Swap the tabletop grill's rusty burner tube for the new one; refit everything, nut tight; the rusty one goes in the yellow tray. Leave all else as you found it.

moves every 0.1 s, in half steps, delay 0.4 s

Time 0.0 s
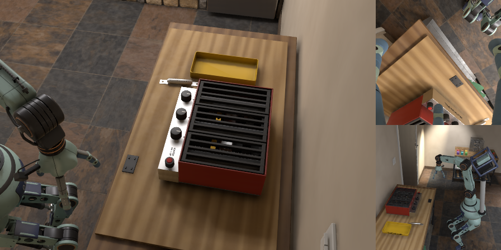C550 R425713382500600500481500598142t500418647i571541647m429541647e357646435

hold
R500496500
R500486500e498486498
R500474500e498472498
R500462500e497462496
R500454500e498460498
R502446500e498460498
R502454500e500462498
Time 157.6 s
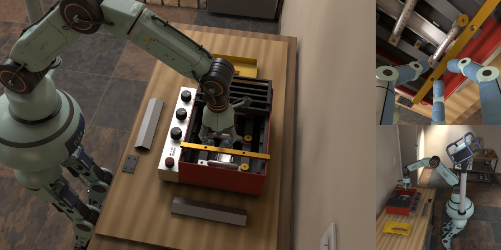C550 R521729428506600502487502401030t500477647i520511647m480512647e442631450

hold
hold
R502506499500498500500
R503512501
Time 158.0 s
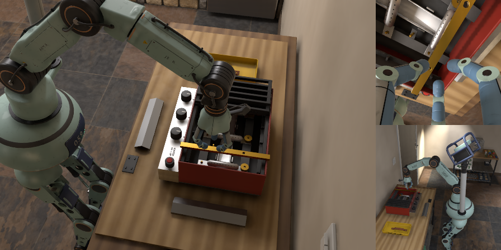C550 R518729425500600500480500402030t500477647i520511647m480512647e442632449

R503522501500496500500
R501530502
R501534502
R500532500
R500524500
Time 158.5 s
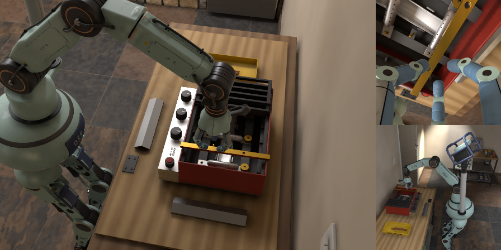C550 R519730425500600500481500402030t500477647i520511647m480512647e443633449

R500516500
R500508500
R500502500
hold
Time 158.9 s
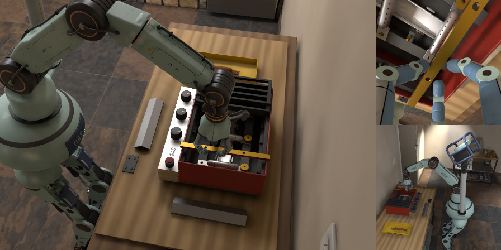C550 R519737425500600500482500402030t500477647i520511647m480512647e445635448

Rt500506500i496498500m505497500
hold
Rt500506500i495497500m505497500
Rt500501500i495497500m505496500
Rt500500499i500500499m505496499
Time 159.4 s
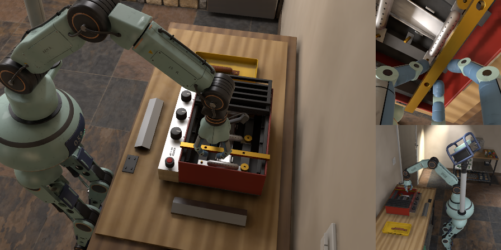C550 R519739425500600500482500402030t500477647i520511647m480512647e445636448

Ri501500499m506496499
Rm506495499
Rt500503499i499499500m502498499
Rt500507497i494496497m505495496
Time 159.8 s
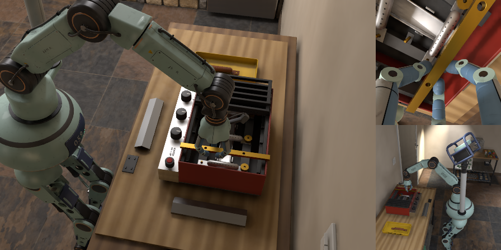C550 R519739425500600500482500402021t500480648i516510647m485510648e445635448

Rt500511495i489493495m509493493
Rt500512495i488493494m512491492
Ri492494496m509491494
Ri493494496m509492494
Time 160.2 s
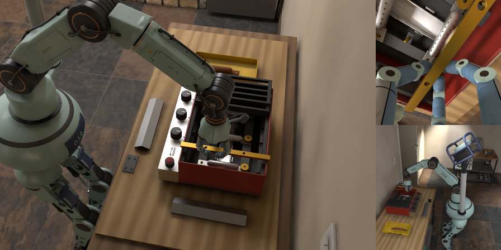C550 R519739425500600500482500402020t500479647i516510646m488508648e445635448

Ri496495497m507492495
hold
R500498500
R500490500
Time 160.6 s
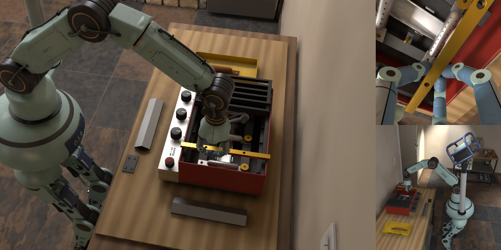C550 R519739425500600500482500402012t500480647i509508644m493508645e445635448

R500478500
R500464500500498500500i497494497m505492496
R500456500500492500500
R500466500498478501500
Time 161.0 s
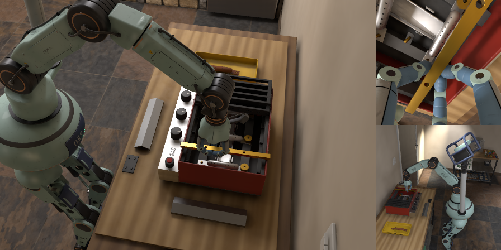C550 R519739425500600500482500402011t500480647i508508643m494508644e445635448

R501484502495462503500
R502496503493440507500
R502498503492424510500i497494498m504491496
R502500503492414513500
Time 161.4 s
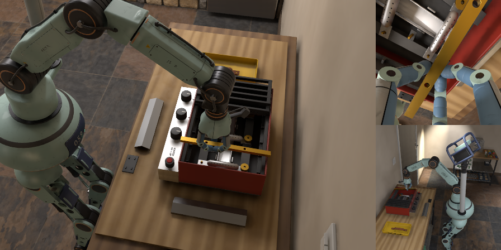C550 R519732425500600500485500401011t500480647i508507643m494508644e443633449

R502500503493410514500
R501500504495410518500
R501500504496410519500
R502500503496420519500
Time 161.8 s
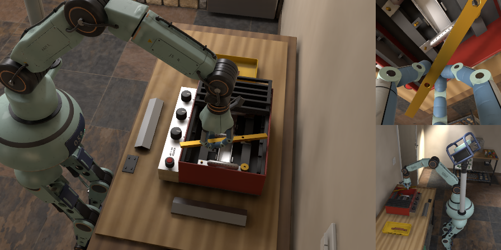C550 R519730425497600495527496404011t500480647i509507643m494507644e444633450

R502500503497432517500m503490496
R501500502499452513500
R500500500500470507500
R500500500501486504500
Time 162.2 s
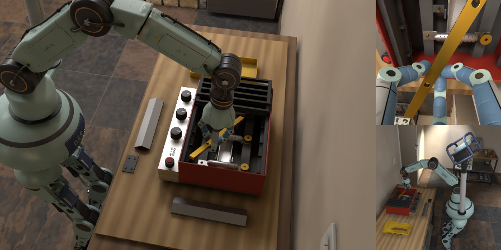C550 R519730426491599486582499442011t500480647i508507644m494507644e446635453

hold
hold
R501508502
R502516506503502501500t500513494i498494498m503491497
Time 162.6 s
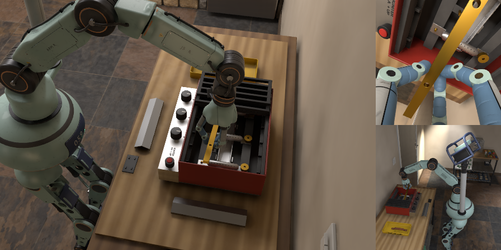C550 R519730426488597480597507478011t500480647i508507644m493507644e448636454

R503524512506502501500
R505530516506502501500
R507532522
R505530526
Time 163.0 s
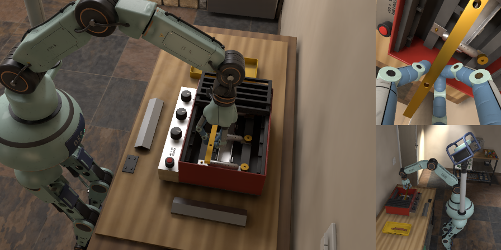C550 R519730426488597480597508479011t500480647i508507644m493507644e448637454

R504530524498500501500
R504530521
R505528523502500499500
R506526527508500497500i499494498m502490497
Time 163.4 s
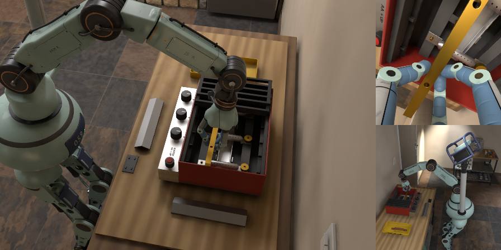C550 R520736430487598483597510478011t500480647i508507644m493507645e451640455

R505524530511500498500
R505522530512500497500
R506518532511500498500
R506514532509500499500
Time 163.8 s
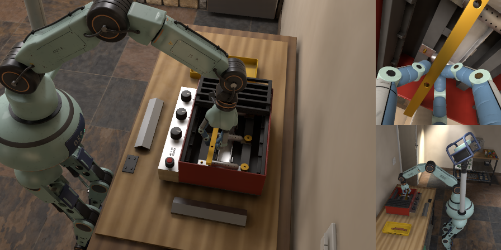C550 R521743435486598483597510478011t500480647i508507644m493507645e453642457

R506510527506500498500
R503506519
R502502511
hold
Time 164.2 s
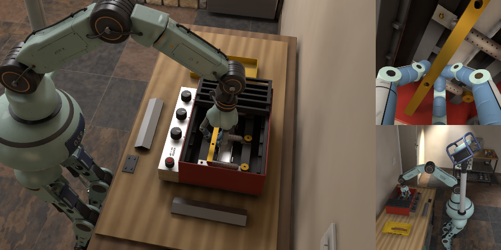C550 R523748443488599492597510479011t500480647i508507644m493507645e455645458

hold
hold
R499500503501500502500i500494499m502490497
R499502506
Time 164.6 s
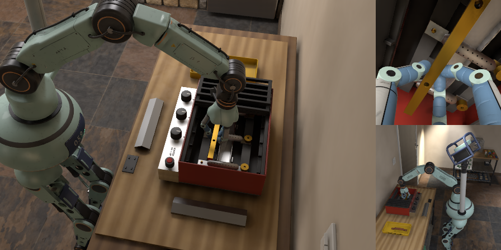C550 R523749446489599493597510479011t500480647i508507644m493507645e455645459

R499506506501500502500
R499510503506500501500
R500514500509500499500
R501516497511500498500
R501518497512500497500
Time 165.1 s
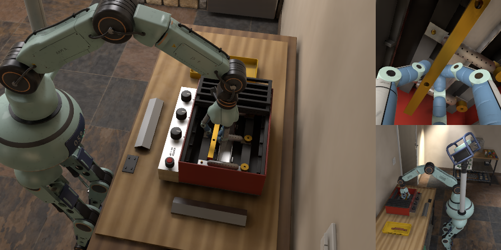C550 R523750447488599494597511479011t500480647i509507644m493507645e456645459

R501516497512500497500
R499512498509500499500
R500508500507498500500
R500504500i501493498
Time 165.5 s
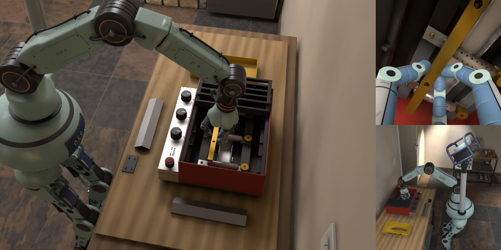C550 R523753447488599500597512480011t500480647i508507644m493507645e456647457

hold
hold
Ri502494499m501492497
Rt500509496i502497500m501496499
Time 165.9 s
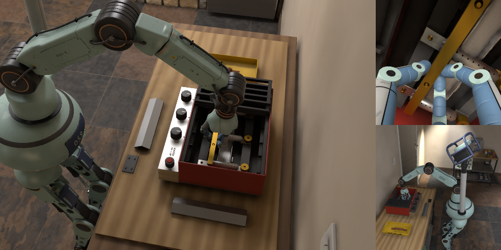C550 R523755447489599507597512481011t500480647i508507644m493507645e457648455

Rt500503499i500499500m500498500
Rt500499500i501500500m499500500
Rt500497500i503501500m497501500
Rt500495500i505502500m495502500
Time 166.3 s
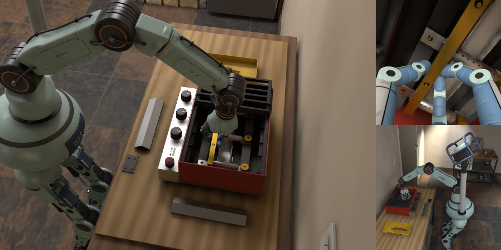C550 R523756447489599507597512481012t500480647i509507644m493507645e457648455

Rt500495499i509504502m488505501
Rt500498499i508503502m489504501
Rt500502499
Rt500503500i503501501m496501501
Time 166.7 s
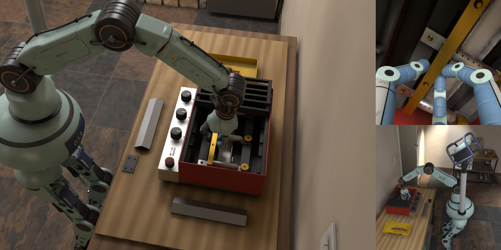C550 R523755447489599507597512481016t500477647i510508644m492508645e457648455

R500492500i502501501
R500482500
R500464500
R499446498500502500500
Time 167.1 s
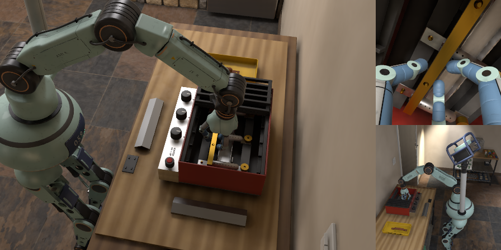C550 R523755447489599507597512481030t500476646i519511646m480512646e457648455

R497434488497512499500
R496428472497522499500t500494500i506503500m495502500
R493436445496542501500t500482500i516509500m485508500
R489454421493560500500t500476500i521512500m479512500
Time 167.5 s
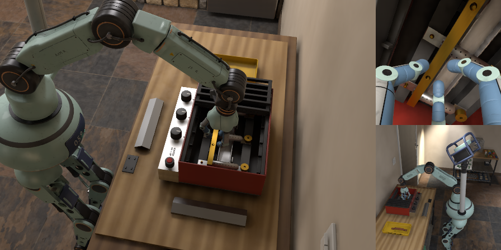C550 R523750447489599507597512481031t500476647i520512646m480512647e455646455

R486474399490576499500
R484488388490586499500
R483496382490590499500
R483500382491590497500
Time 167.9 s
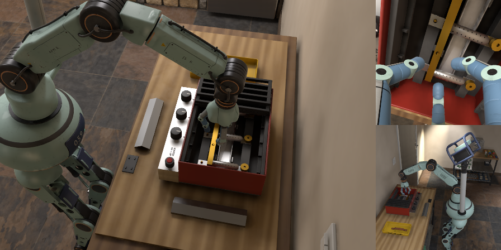C550 R522735436492599506587510452060t500461647i532519647m468518647e449639451

R483508387492588496500
R483516394492582496500
R488532412493568497500
R492552433496552498500
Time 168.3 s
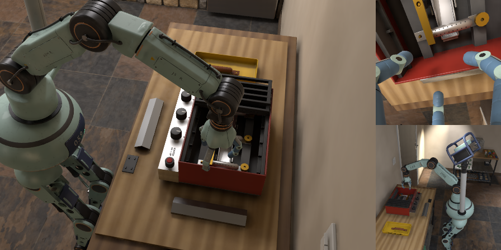C550 R519733414495600504546506412080t500452647i541524647m458524647e447639443

R495570460498532497500
R497578481499514498500
R498576494497504499500
R502568499
